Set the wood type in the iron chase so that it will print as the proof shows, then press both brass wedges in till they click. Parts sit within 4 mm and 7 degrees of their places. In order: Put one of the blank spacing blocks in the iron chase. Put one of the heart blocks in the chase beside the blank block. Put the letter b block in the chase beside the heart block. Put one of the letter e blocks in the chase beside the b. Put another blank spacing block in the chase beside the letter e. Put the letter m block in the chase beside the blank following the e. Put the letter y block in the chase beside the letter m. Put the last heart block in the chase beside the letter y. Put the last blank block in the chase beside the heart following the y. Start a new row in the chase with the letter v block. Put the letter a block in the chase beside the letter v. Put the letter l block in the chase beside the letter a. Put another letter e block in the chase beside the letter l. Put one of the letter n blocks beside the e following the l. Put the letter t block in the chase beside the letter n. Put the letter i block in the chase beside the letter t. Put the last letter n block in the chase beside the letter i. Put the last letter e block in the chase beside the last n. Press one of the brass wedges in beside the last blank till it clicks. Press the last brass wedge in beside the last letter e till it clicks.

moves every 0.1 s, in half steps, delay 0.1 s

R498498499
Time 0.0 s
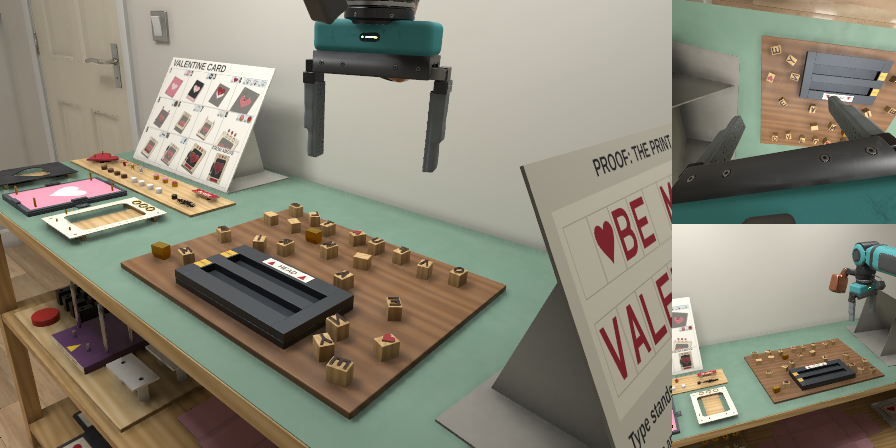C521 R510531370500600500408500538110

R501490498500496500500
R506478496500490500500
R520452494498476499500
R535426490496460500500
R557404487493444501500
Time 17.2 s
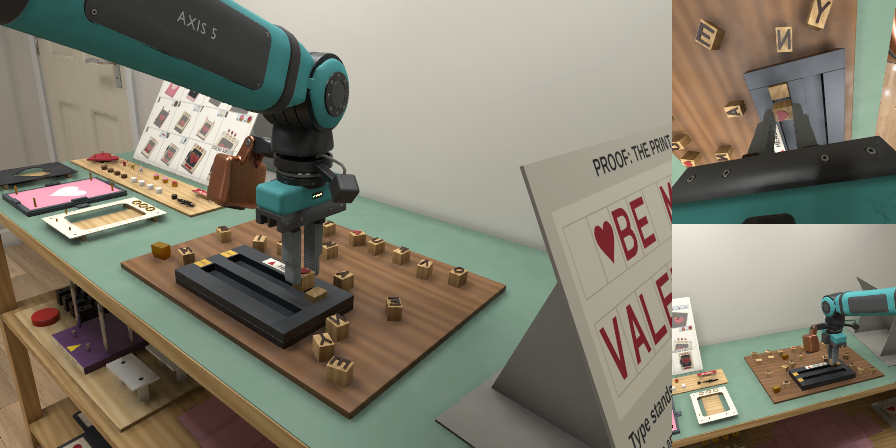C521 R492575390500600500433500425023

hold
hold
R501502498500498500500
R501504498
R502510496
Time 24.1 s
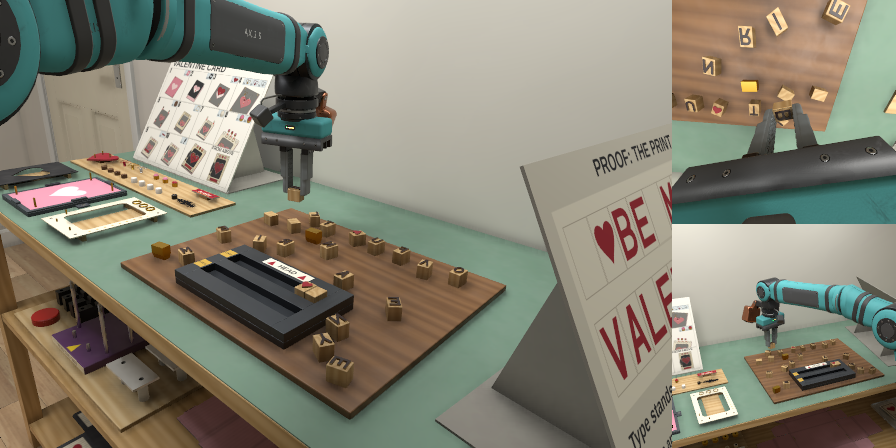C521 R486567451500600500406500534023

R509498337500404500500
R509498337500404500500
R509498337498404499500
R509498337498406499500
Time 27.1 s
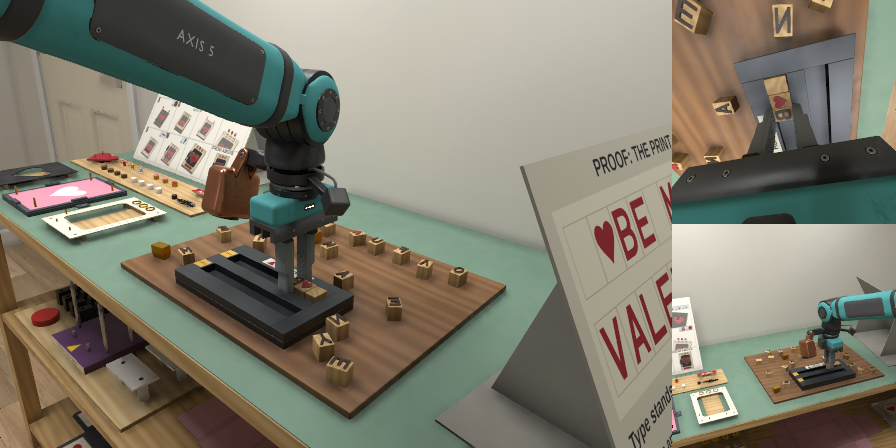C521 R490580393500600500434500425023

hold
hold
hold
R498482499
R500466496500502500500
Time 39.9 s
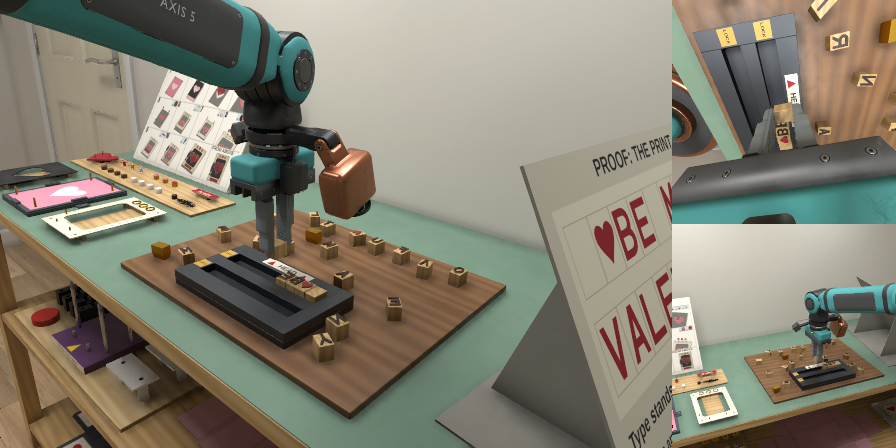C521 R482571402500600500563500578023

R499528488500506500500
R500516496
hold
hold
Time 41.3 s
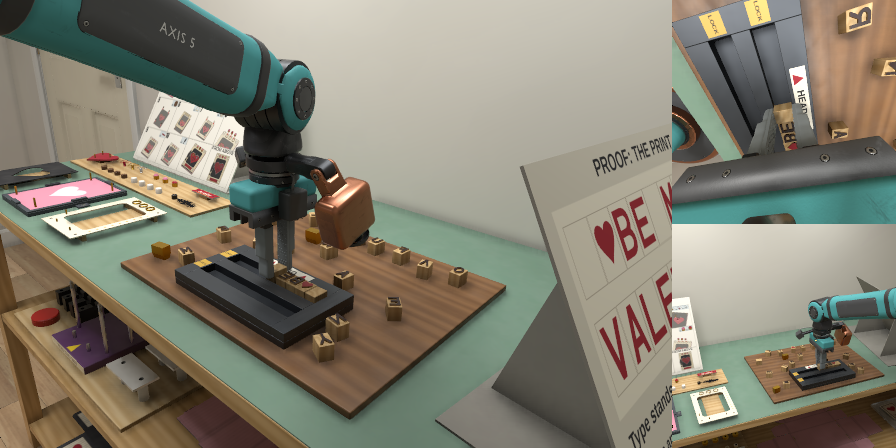C521 R483578399500600500566500575023

R502508496
hold
R502500496
hold
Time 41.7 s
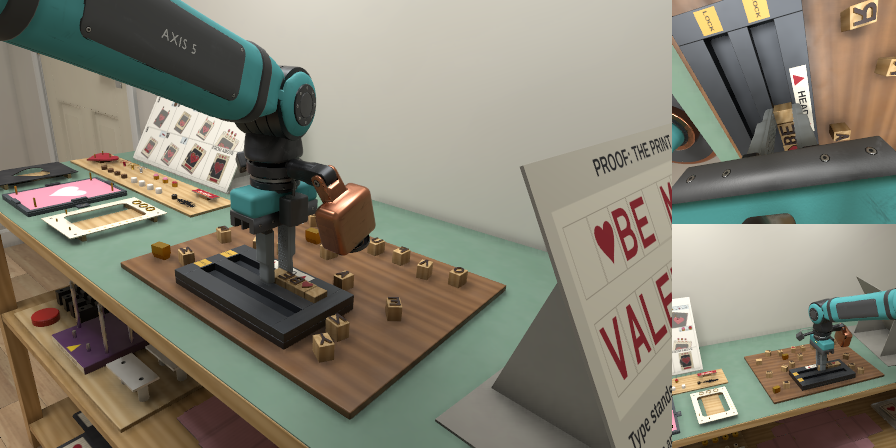C521 R483579399500600500566500575023

hold
hold
R498498499
R498498499500500500510
hold
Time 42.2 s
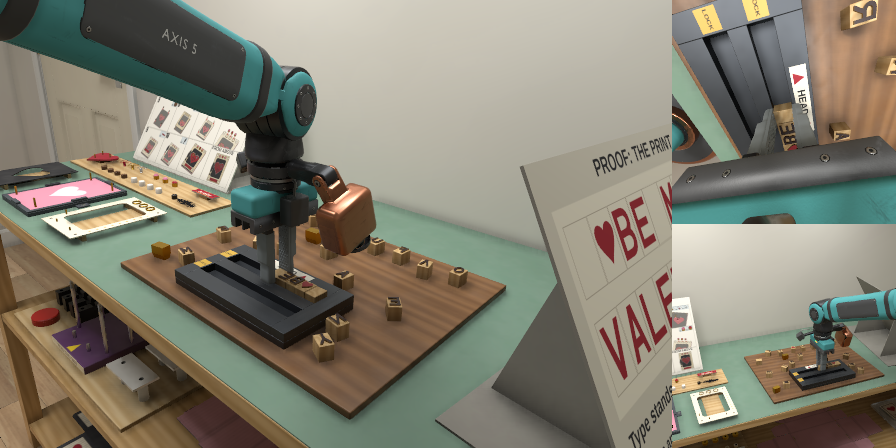C521 R483579399500600500566500575023

hold
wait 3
R499482497
R498468499500496500500
R484458506500484500500
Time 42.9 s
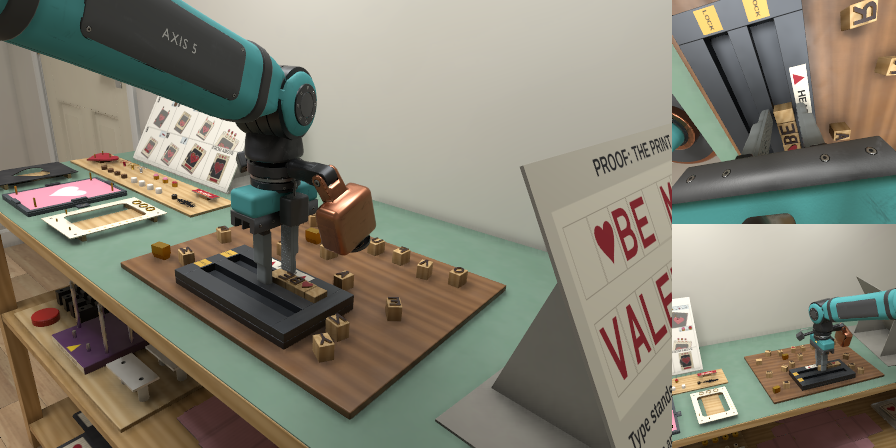C521 R483579399500600500566500575033

R466458515500466500500
R432464533500434500500
R402474550500402500500
R379482561500378500500
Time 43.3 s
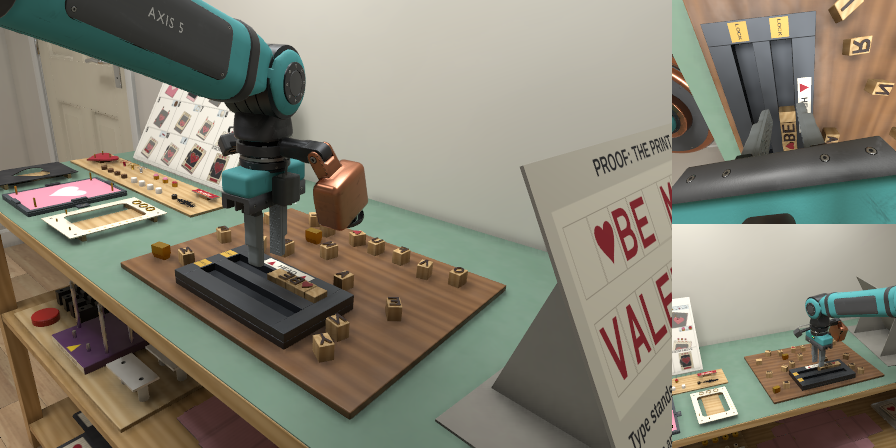C521 R478573401500600500550500586033

R368490567500368500500
R365498568500364500500
R367506564500368500500
R389520555499388502500
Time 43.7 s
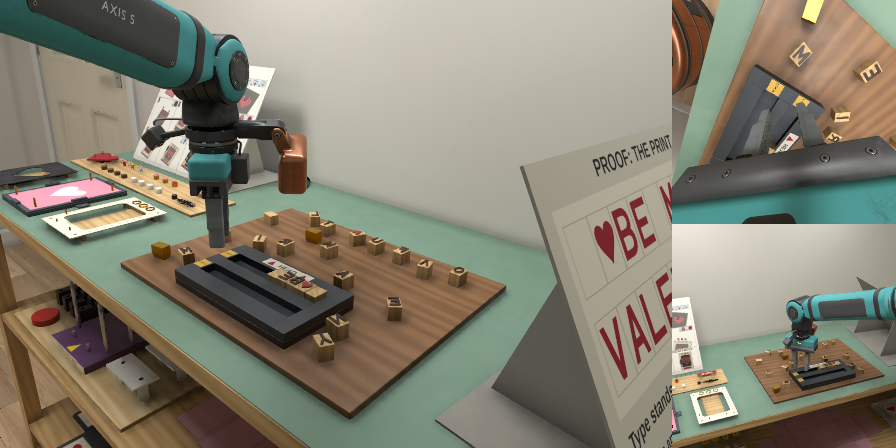C521 R461572410501600500494500600033

R416530539501416503500
R450528523501450503500
hold
hold
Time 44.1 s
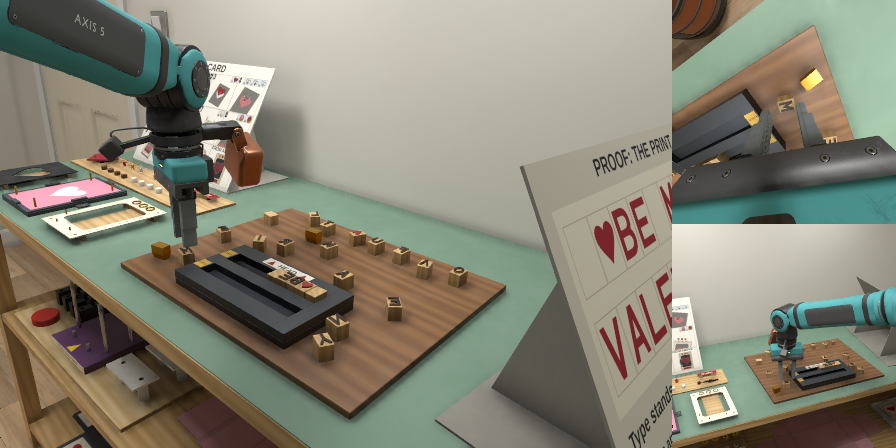C521 R446576418501600499445501583033

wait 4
R501498498
R503498499
hold
hold
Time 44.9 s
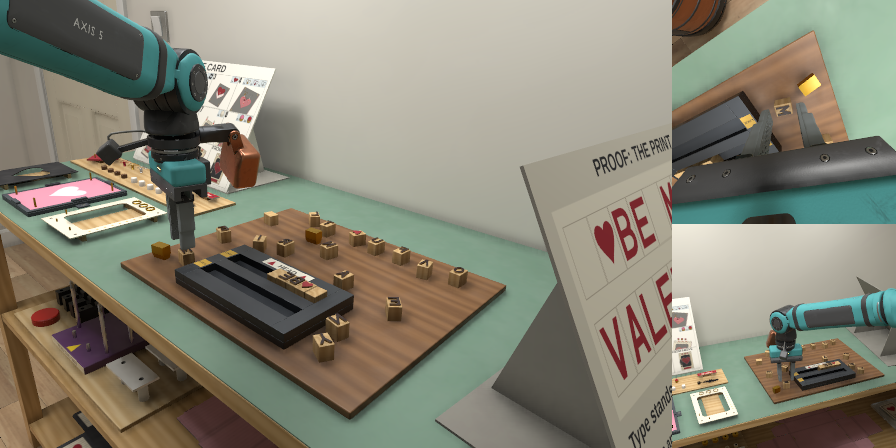C521 R445577418500600500443500582033

R502512496
R502526496500502500500
R503532497
R503530497
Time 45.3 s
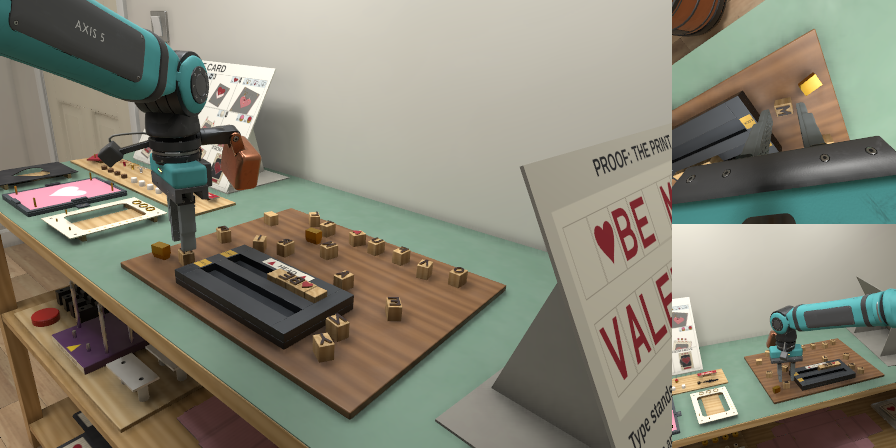C521 R446578418500600500443500582033

R501518498
hold
hold
R499498497500500500467
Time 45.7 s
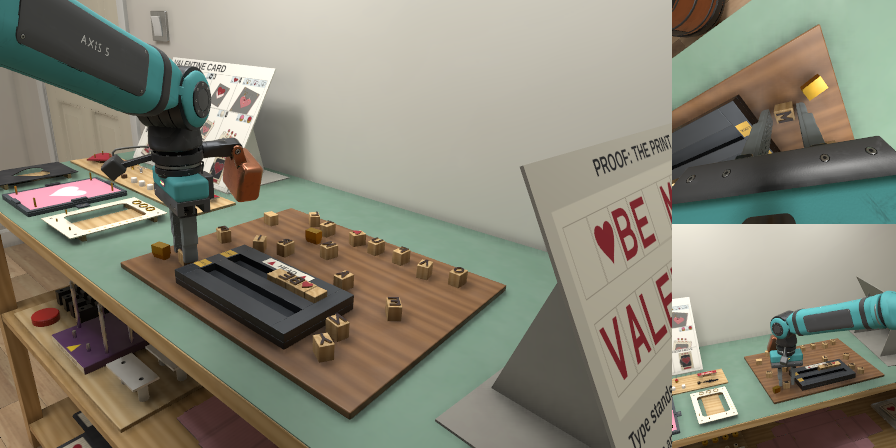C521 R446582418500600500444500583033

hold
hold
hold
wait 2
R501474498
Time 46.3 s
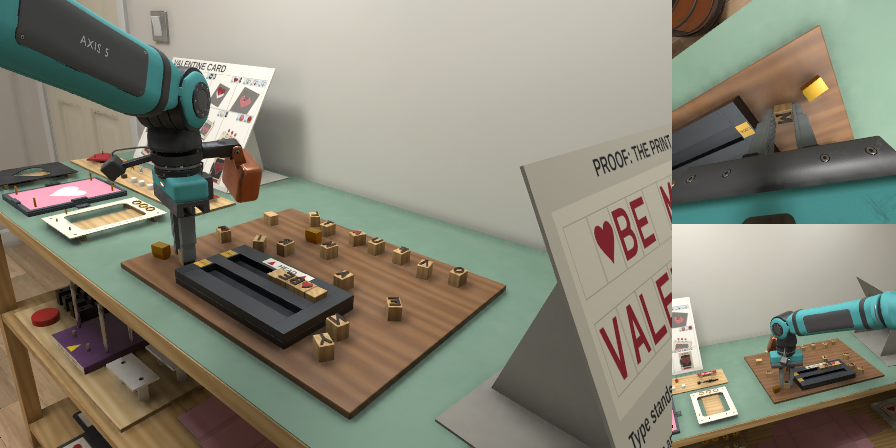C521 R446582418500600500444500583023

R503450497502502501500
R514432493503514499500
R529430485500534500500
R557444471500566500500
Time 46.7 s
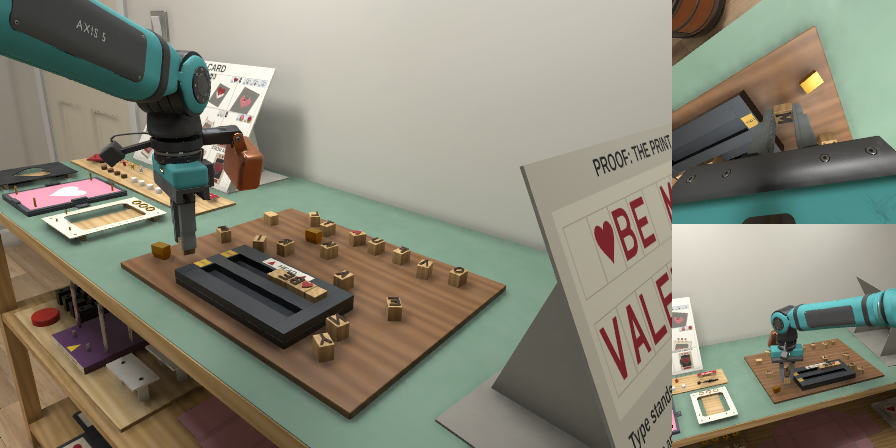C521 R447576418500600500446500584023

R583456459500598500500
R605472449500620500500
R614484443500632500500
R619494442498636499500
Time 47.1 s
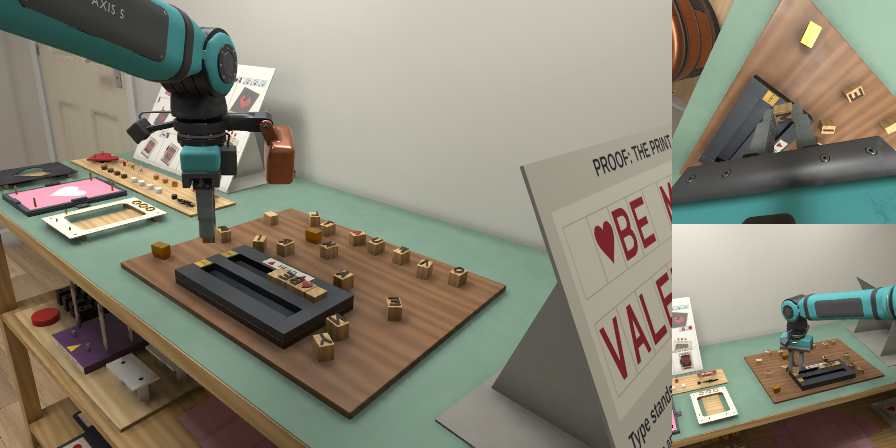C521 R459569412500600501491499600023

R616502443498632499500
R597512452498610499500
R572520463498582499500
R541530477499550497500
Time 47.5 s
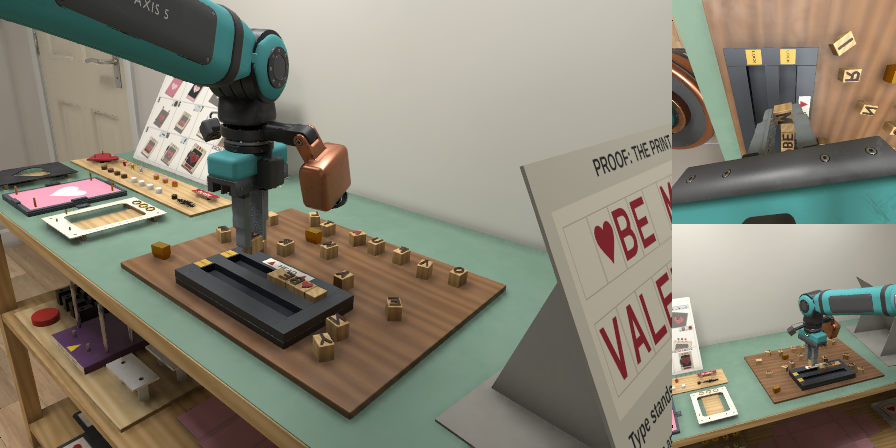C521 R475570404499600500554500584023

R520534489
R507528494
hold
hold
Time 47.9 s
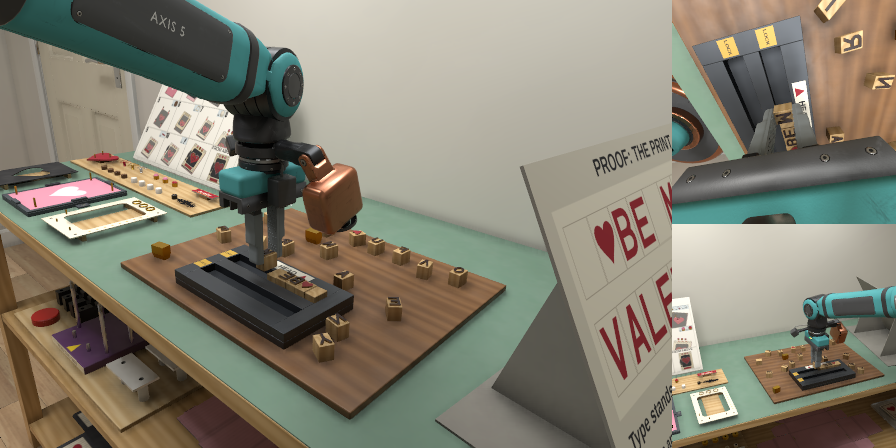C521 R479575402500600500566500575023

hold
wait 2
R501502498500498500500
R502506496
R503510497
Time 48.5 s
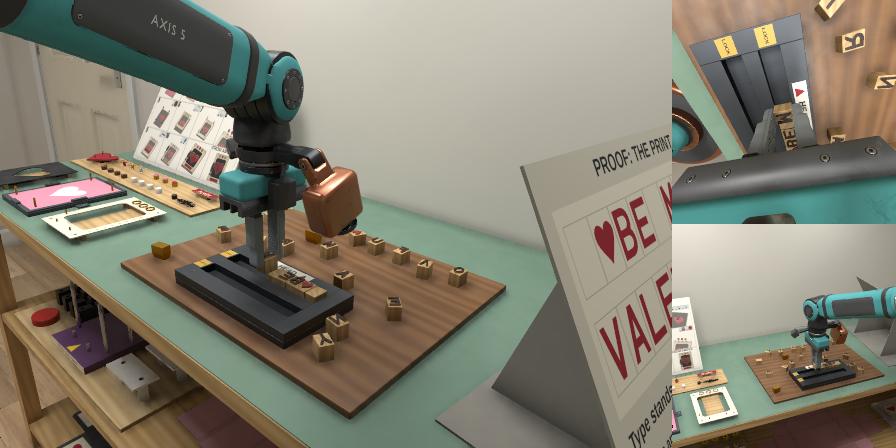C521 R479576402501600500566500575023

R502512496500498500500
R502514496
R500514496
R502514496
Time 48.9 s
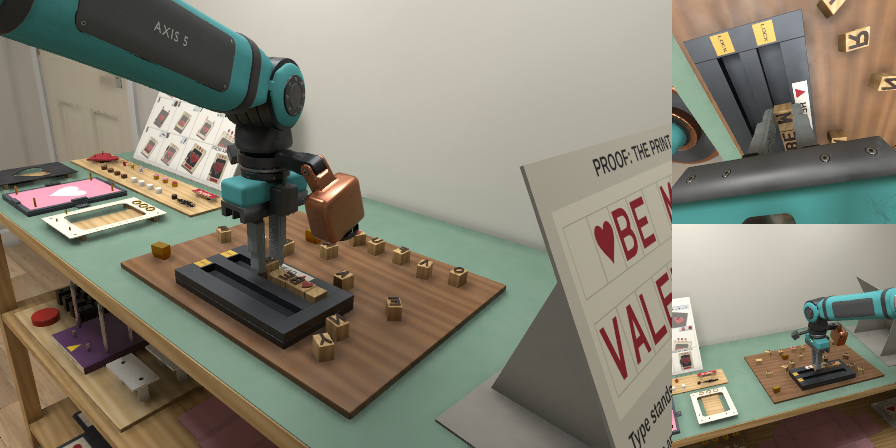C521 R479578402501600500565500576023

R502510496
R502504496
hold
hold
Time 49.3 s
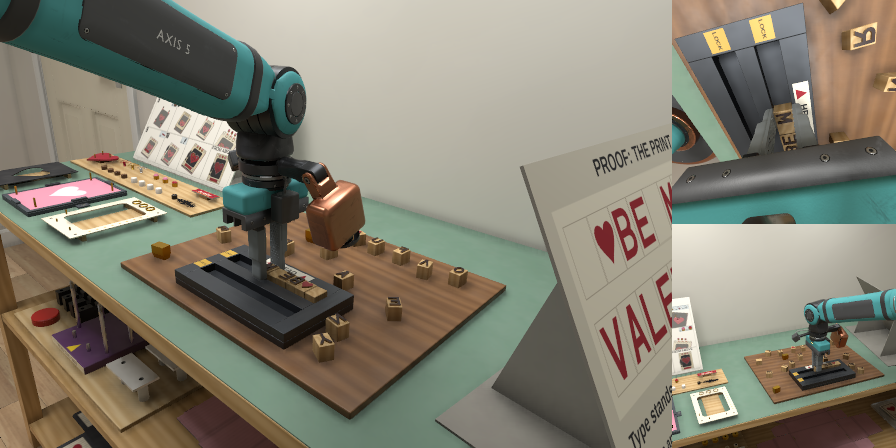C521 R480580402500600500565500576023

hold
R501498498500500500510
hold
hold
hold
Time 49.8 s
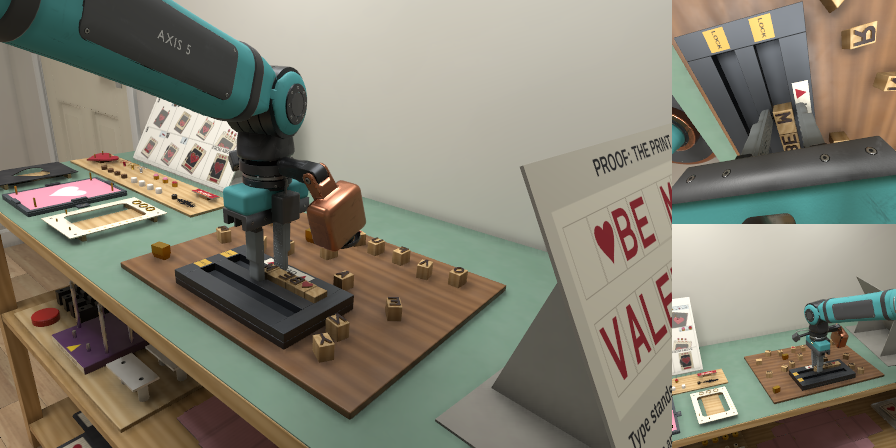C521 R480580402500600500565500576033

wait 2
R498482499
R500466496502498501500
R506456483502488501500
R517456464500472500500
R535464433500446500500
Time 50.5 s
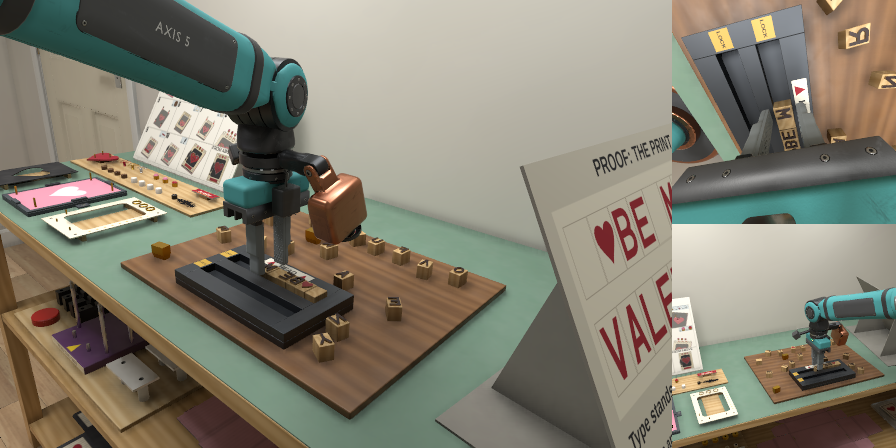C521 R480576401500600500564500577033

R553472403500422500500
R565482378500404500500
R570490367500394500500
R572498363498390499500
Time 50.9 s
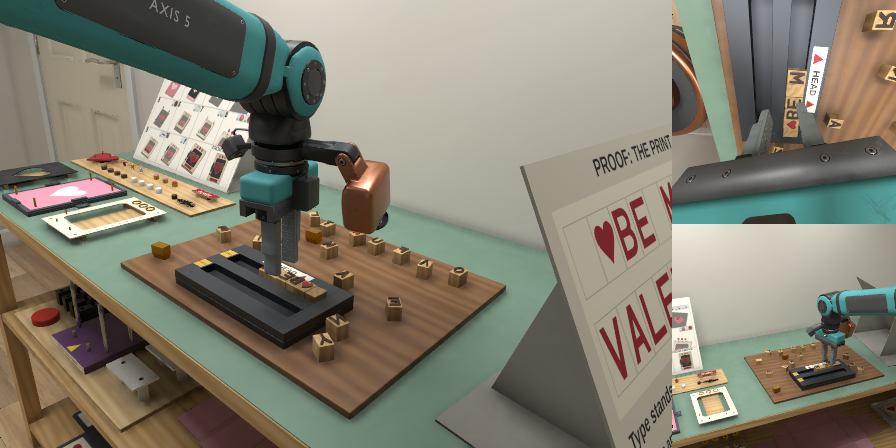C521 R487572390500600500536500593033

R572506368499392497500
R560520389499410497500
R543530416501432498500
R525528450500460500500
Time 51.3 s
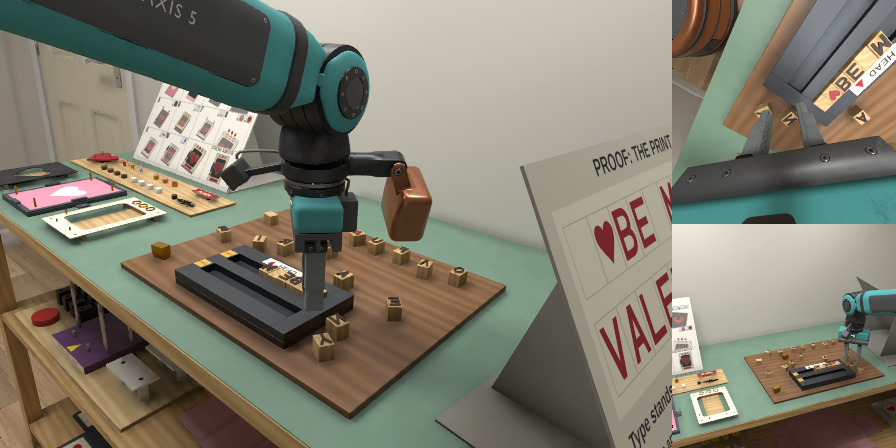C521 R497573370500600500482500598033

hold
hold
hold
hold
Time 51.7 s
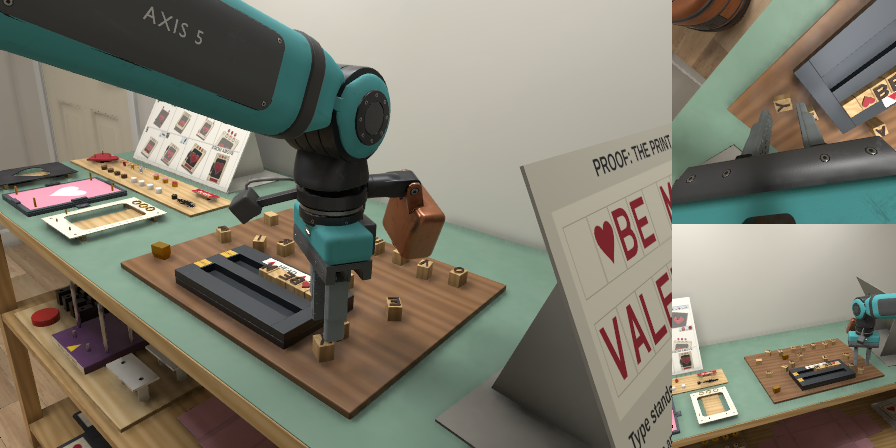C521 R501576364500600500465500594033

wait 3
R496498498
hold
hold
R496512500
R497524501
R497532501
R498528499
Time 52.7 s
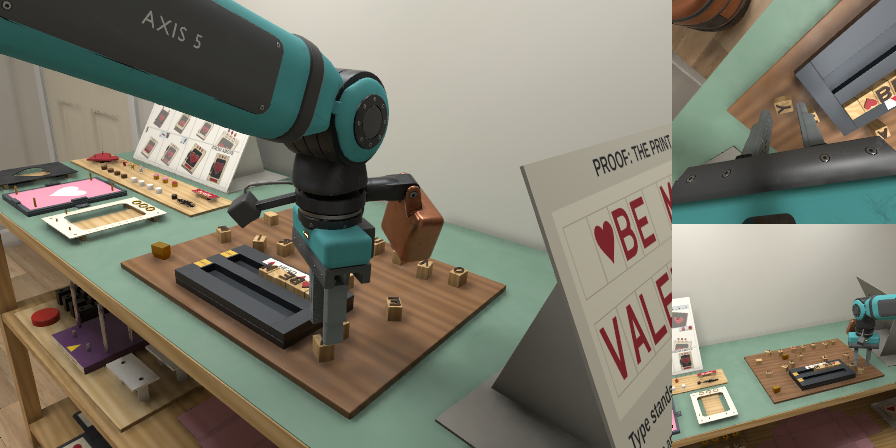C521 R500577364500600500465500594033

R498518499
hold
hold
R498498499501500498467
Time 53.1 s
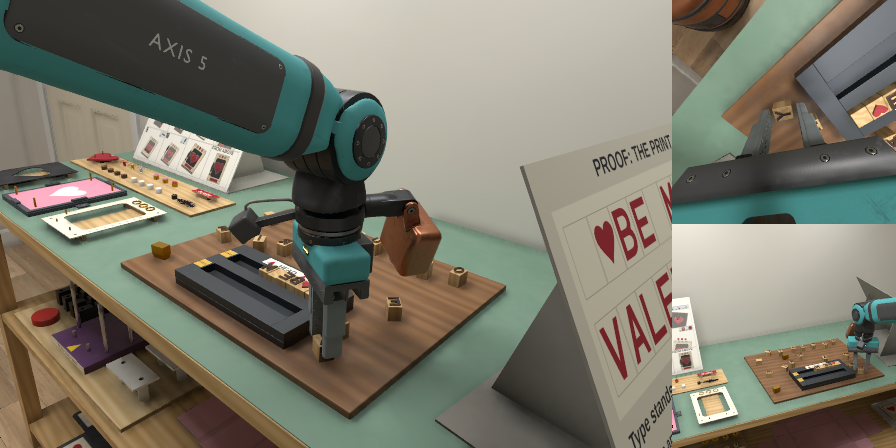C521 R500582364500600500465500594033

hold
hold
hold
R499498497
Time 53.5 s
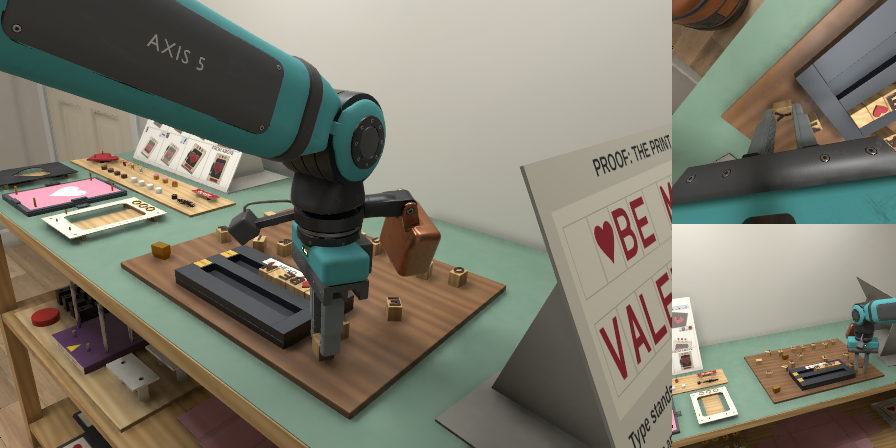C521 R500582364500600500465500594023

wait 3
R498474499
R497450501500498500500
R491432509500486500500
R483428523500466500500
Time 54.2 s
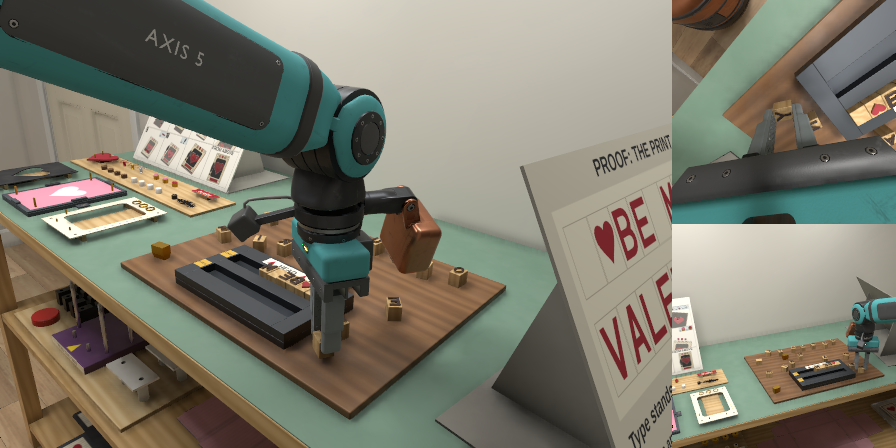C521 R500580364500600500465500594023

R469440548500432500500
R457454569500402500500
R445470585500378500500
R442484592499368502500
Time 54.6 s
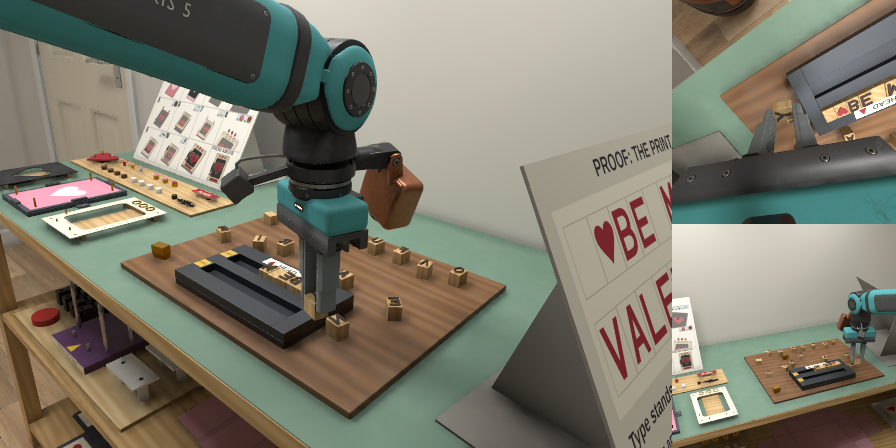C521 R497570369501600500441500581023

R439492595499364502500
R439496595500362500500
R439498595500362500500
R439498595502362501500
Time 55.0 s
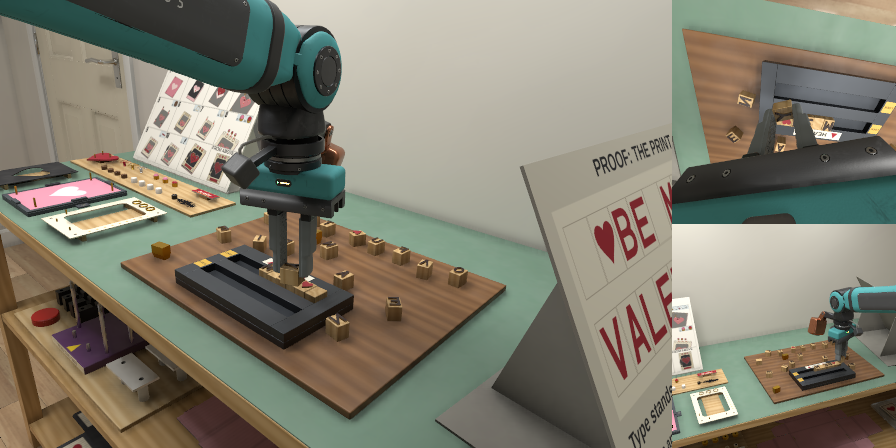C521 R489569383501600499403501525023

R440500596501362503500
R441506594499366502500
R451516579499388502500
R462524558500416500500
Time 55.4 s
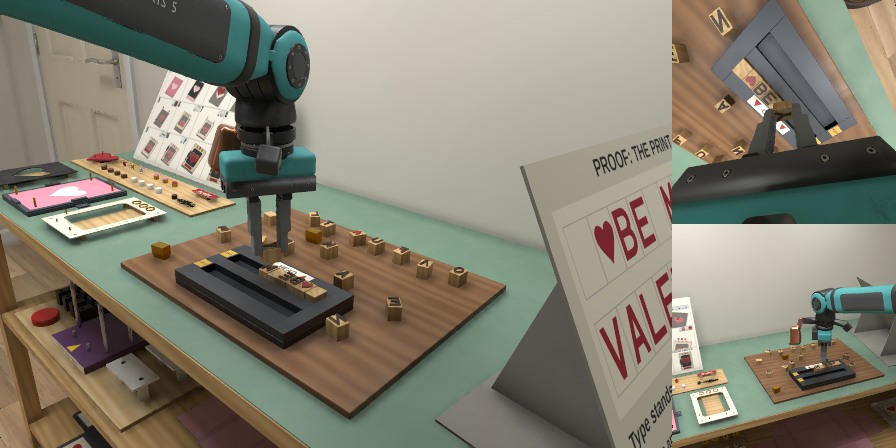C521 R480569398500600500411500455023

R478532534502450501500
R489534515502474501500
R496528505
hold
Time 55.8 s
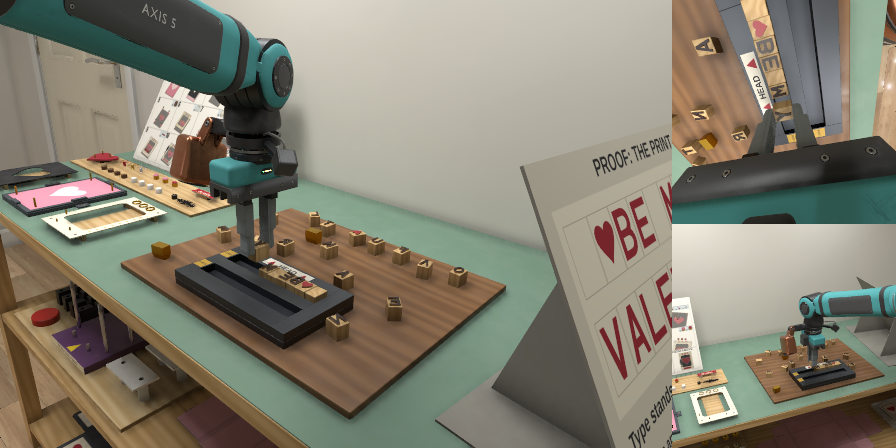C521 R476572405500600500432500427023

R498506499
hold
hold
hold
